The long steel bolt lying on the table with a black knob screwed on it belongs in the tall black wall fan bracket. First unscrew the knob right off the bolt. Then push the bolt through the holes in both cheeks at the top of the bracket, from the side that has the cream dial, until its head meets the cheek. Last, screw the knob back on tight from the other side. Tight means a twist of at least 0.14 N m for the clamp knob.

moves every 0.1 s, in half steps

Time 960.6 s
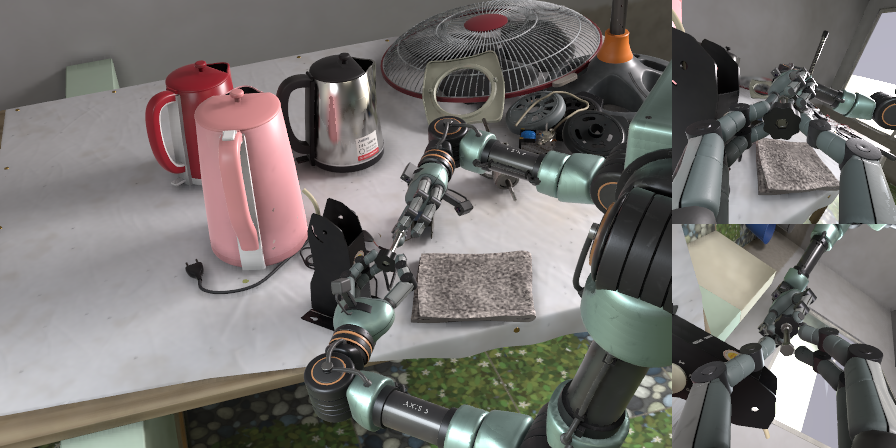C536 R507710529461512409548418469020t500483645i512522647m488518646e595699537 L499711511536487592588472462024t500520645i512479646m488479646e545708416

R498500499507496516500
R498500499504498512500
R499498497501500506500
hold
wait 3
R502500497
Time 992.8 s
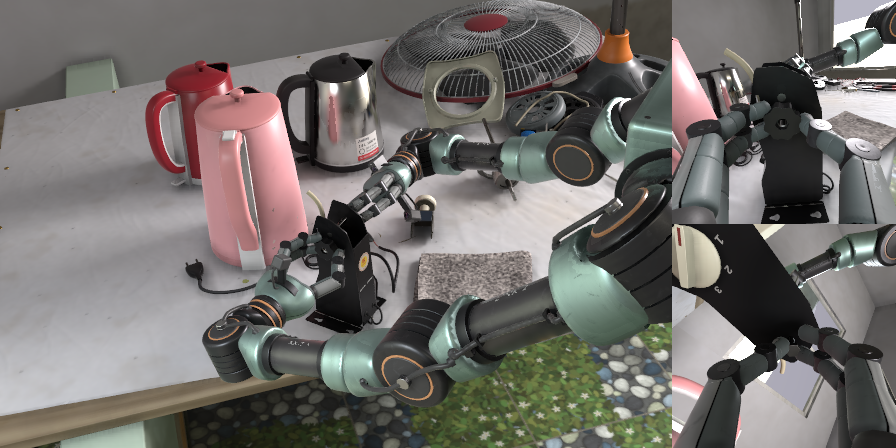C536 R487708541445493416569440460006t500497643i512522647m488518646e579687544 L476712523554497584583519447024t500521645i512479646m488480646e508684436

R500498493491500485500
R503498492481500470500
R504498490472500457500
R504500490466502448500
R505498489465502446500
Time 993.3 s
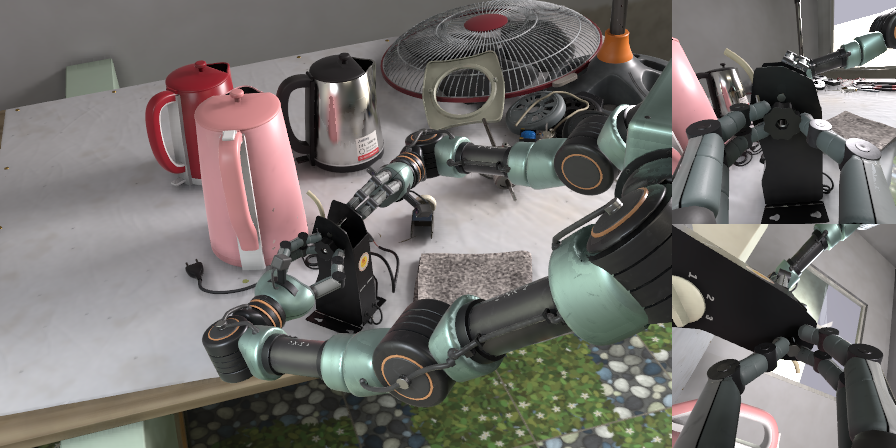C536 R488709540443494418544413476006t500497643i512522647m488518646e582690542 L476712523554497584583519447024t500521645i512479646m488480646e508684436

R505498489464500445500
R503498488464500447500
R502498489468500452500
R502498489475500461500
R503498492481500470500
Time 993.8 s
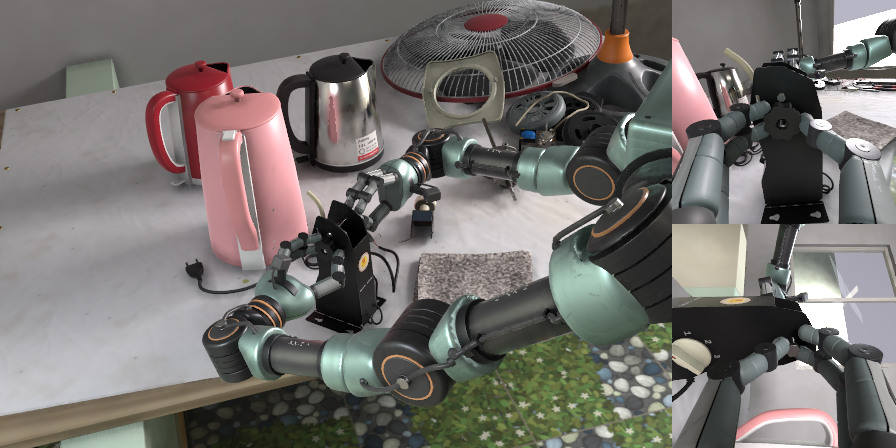C536 R489708539440496420504400502006t500497643i512522647m488518646e586693540 L476712523554497584583519447024t500521645i512479646m488480646e508684436

R503498492490500482500
R500498493495500492500
hold
hold
R500500496t500508496m500486495
R502500497t500501500m500499500 L504496500
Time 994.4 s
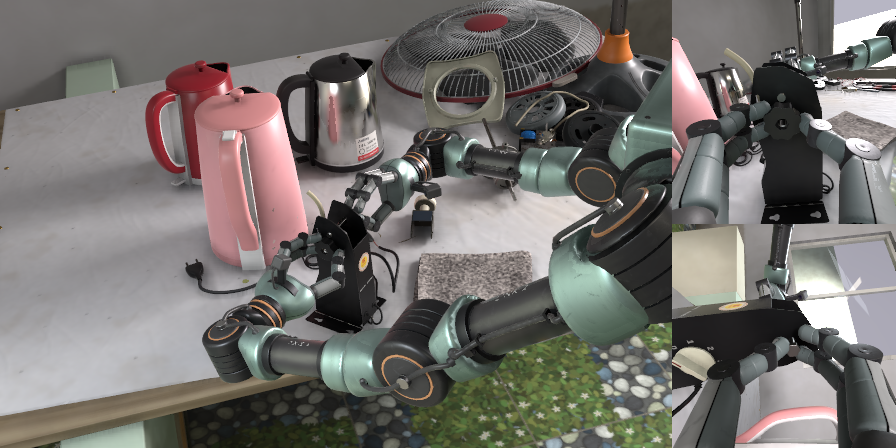C536 R489708539440496420498400506007t500497643i512522647m488519646e587694540 L476712523554497584583519447024t500521645i512479646m488480646e508684436

Rt500498500i500502500m500501500 L504496498
R502498497504500498500t500497500i500503500m500502500 L500498496
R505492503511500493500t500496500i500505500m500502500 L498498492
R510486511520498487500t500486501i500508500m500507500 L496496488
R514480518530498481500t500477502i500512500m500513500 L495496485
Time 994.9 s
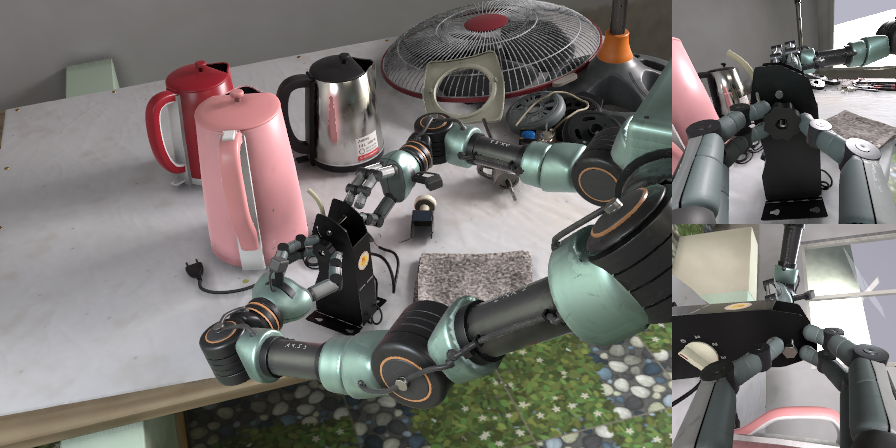C536 R490707541441509420491401495022t500488644i512528647m488524647e588695540 L475712521554497584583519447024t500521645i512479646m488480646e507684435

R514476518539498479500i500508500m500509500 L494498482
R506474506543496477500t500487501i500503500m500503500 L491498480
R494470494542496474500t500494500i500497500m500498500 L489496479
R488468485542496474500i500495500 L492496483
R488470485541498476500i500496500 L497498489
